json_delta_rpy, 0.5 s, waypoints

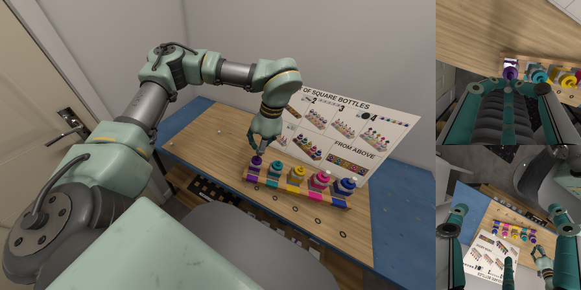R 269 -234 438, 0 0 -100, 0 100 0, 142, tips 0 -82 147, 71 41 147, -71 41 147. L 455 102 176, 0 1 -100, 78 -62 -1, 8, tips 0 11 145, 10 -6 145, -12 -6 146. Base. Head 32 47. Camera 92 41 559, 57 37 -73, 54 -84 0

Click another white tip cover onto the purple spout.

{"right": {"position": {"x": -0.3, "y": 1.3, "z": 0.3}, "thumb": {"thumb_x": 0.0, "thumb_y": 0.1, "thumb_z": 0.0}, "index": {"index_x": -0.1, "index_y": 0.0, "index_z": 0.0}}, "left": {"position": {"x": 0.3, "y": -8.8, "z": -11.6}, "rotation": {"roll": -0.3, "pitch": -0.1, "yaw": 0.0}, "grip": 0.00, "thumb": {"thumb_x": 0.0, "thumb_y": -13.1, "thumb_z": -7.1}, "index": {"index_x": -17.0, "index_y": 8.0, "index_z": -10.0}, "middle": {"middle_x": 19.0, "middle_y": 11.0, "middle_z": -12.0}}, "base": {"forward": 0.0, "left": -0.1, "turn_left": 0.0}}
